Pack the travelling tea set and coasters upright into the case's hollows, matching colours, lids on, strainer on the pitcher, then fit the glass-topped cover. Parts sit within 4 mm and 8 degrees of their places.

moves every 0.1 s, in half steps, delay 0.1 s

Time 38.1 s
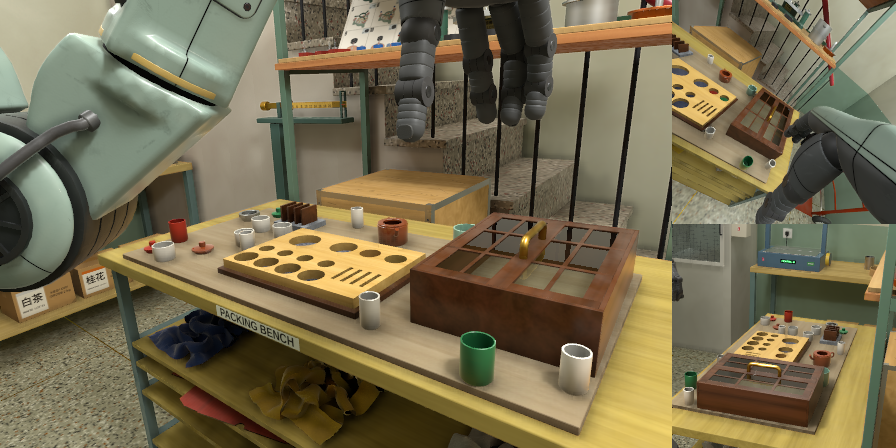C517 R525509343500600500567500574115t519487648i527625649m505626650r484626645e452517316

hold
B504500502
B513500509
B525500517
B536501525
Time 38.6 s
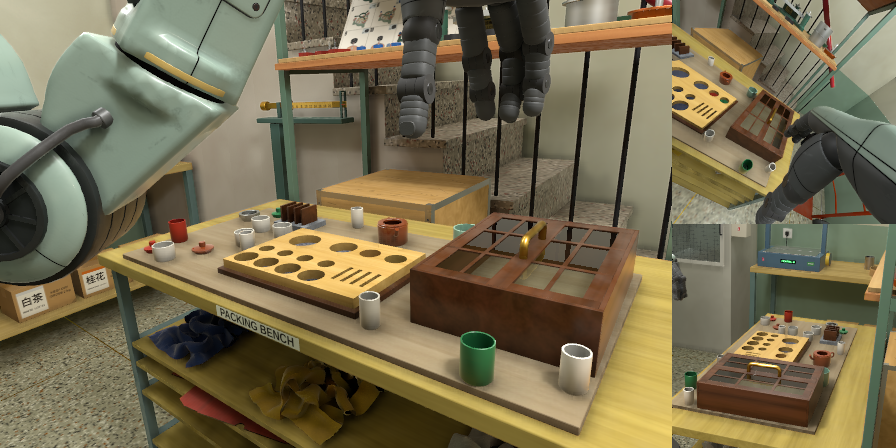C517 R527509350501600501566499575115t519487648i527625649m505626650r484626645e455517322

R505504509 B545501532
B551502534
R500500503 B553502536
B552502535
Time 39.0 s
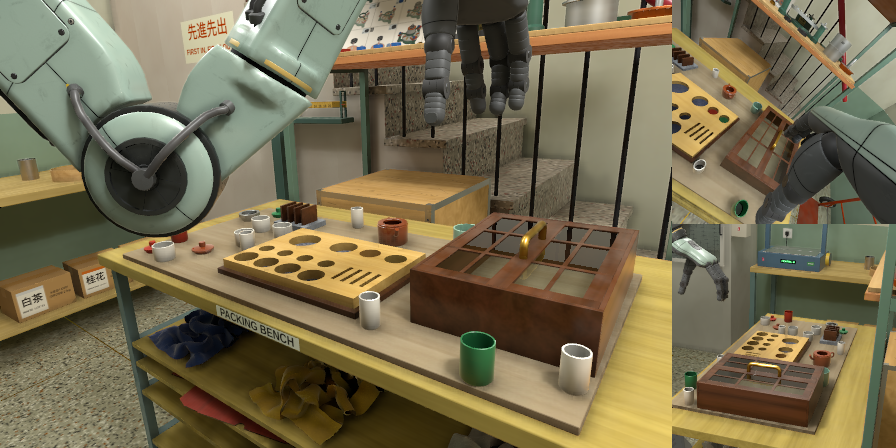C517 R535509383500600500557500582115t519487648i527625649m505626650r484626645e466517347

B548501532
B542501527
B533501522
B521501515
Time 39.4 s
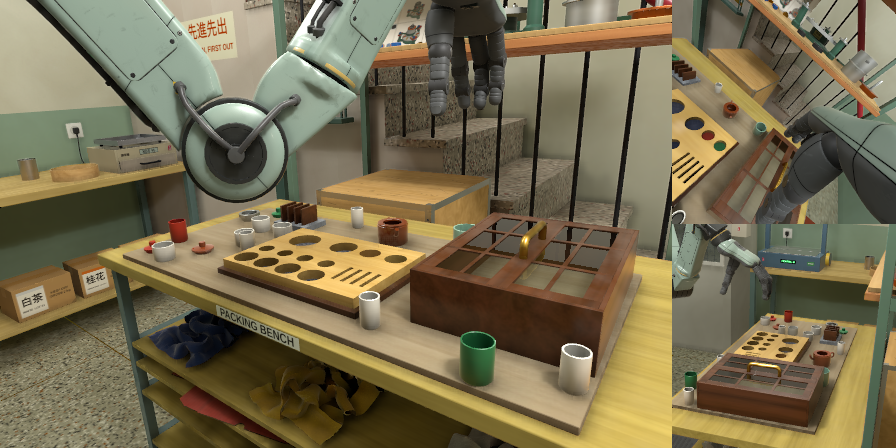C517 R540510411500600500550500587115t519487648i527625649m505626650r484626645e474517369

B509500506
R497496490
R498496492
hold
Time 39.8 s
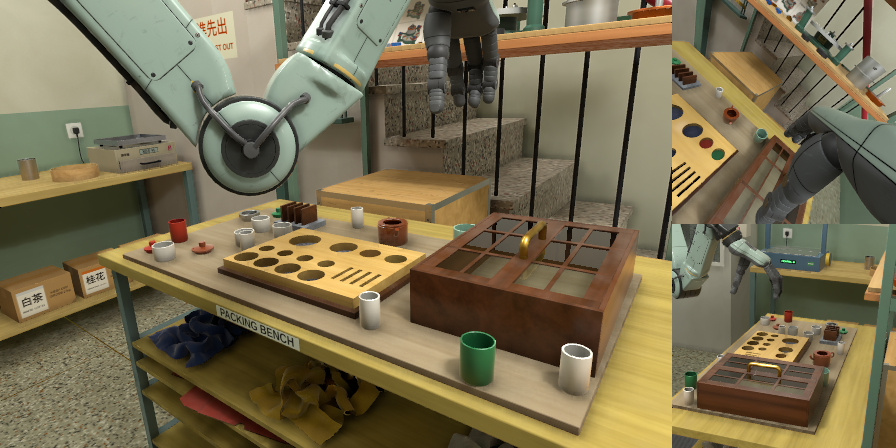C517 R540509413500600500549500587115t519487648i527625649m505626650r484626645e475517371

hold
hold
R500506500e500508500
R498520496e500520500
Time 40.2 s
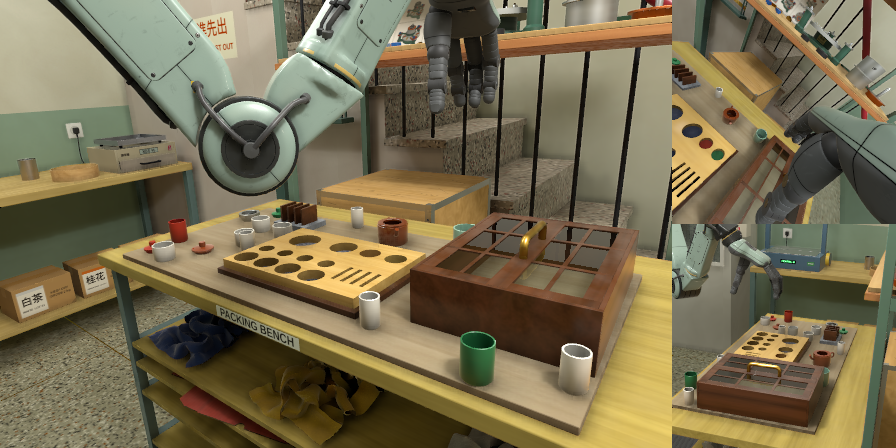C517 R540510414500600500549500587115t519487648i527625649m505626650r484626645e475517371

R499534498e500534500
R501546502e497542499
R501552502e493546499
R500546500e497542499
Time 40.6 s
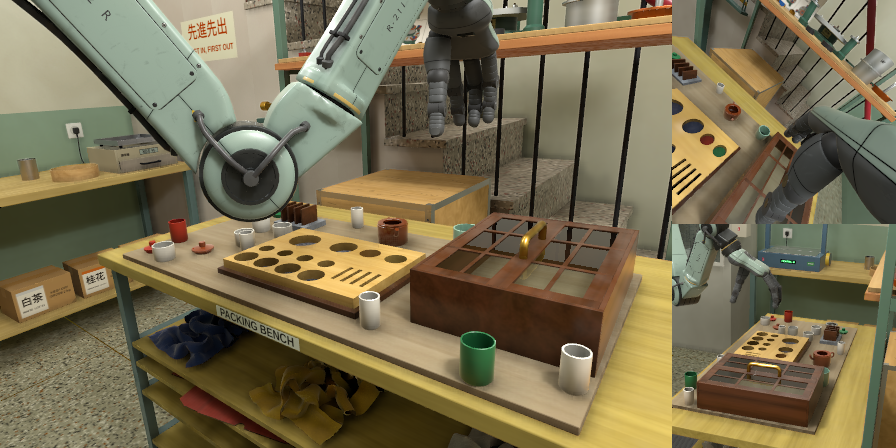C517 R540520414500600500549500587115t519487648i527625649m505626650r484626645e474526371

R499540498e500540500
R499538498e500540500
R500538500e500540500
R499538503e500540500
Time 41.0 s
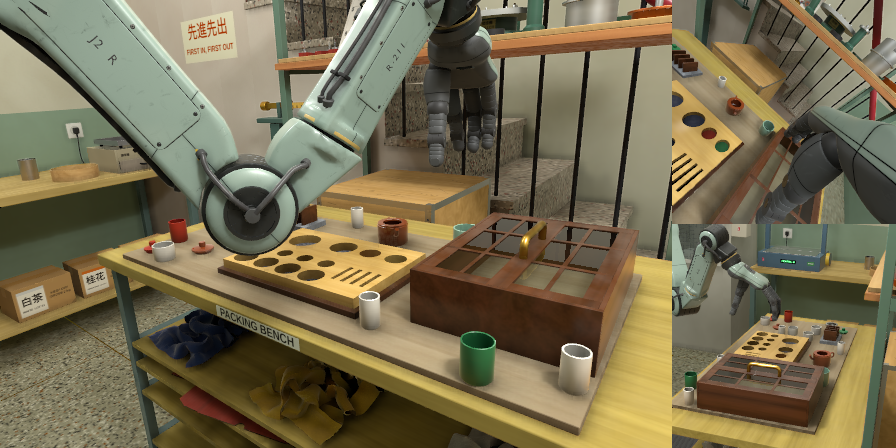C517 R540529414500600500549500587115t519487648i527625649m505626650r484626645e474535371

R498538501e501540502
R500532500e505538502
R500522500e508528503
R500508500
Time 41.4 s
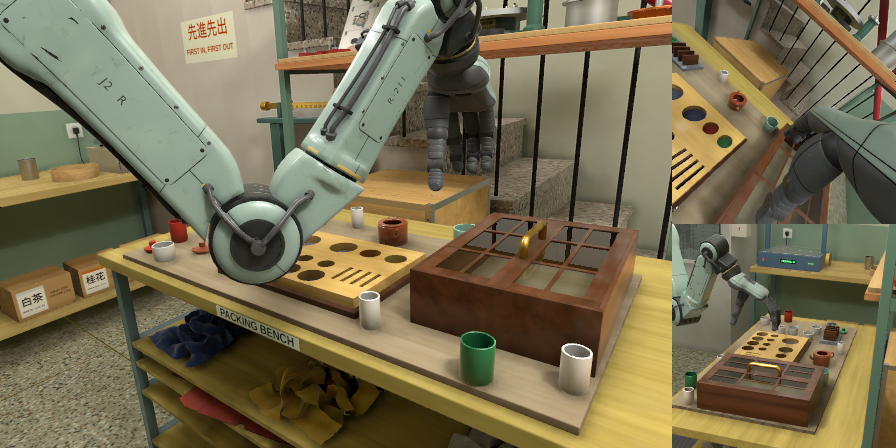C517 R540536414500600500549500587115t519487648i527625649m505626650r484626645e475543371

hold
hold
hold
hold
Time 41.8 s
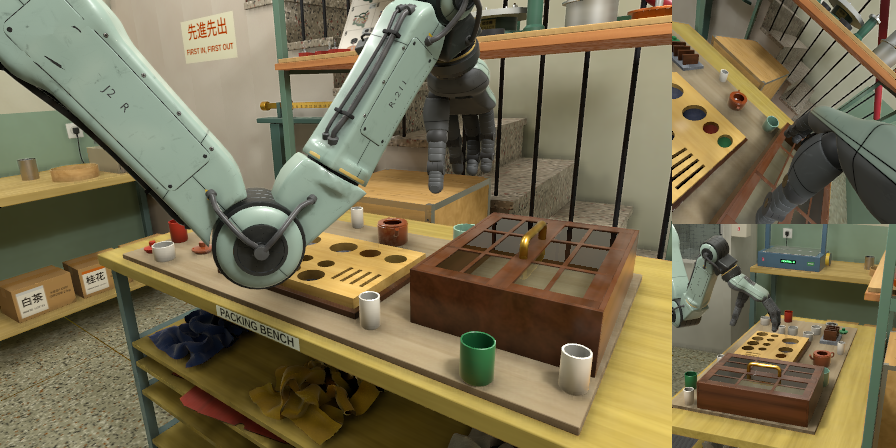C517 R540536414500600500549500587115t519487648i527625649m505626650r484626645e475543371

hold
Ri501500500r500496501
Ri502500500m501500500r500473499
Ri503500500m502500500r501432476
Rm503500500r502429446
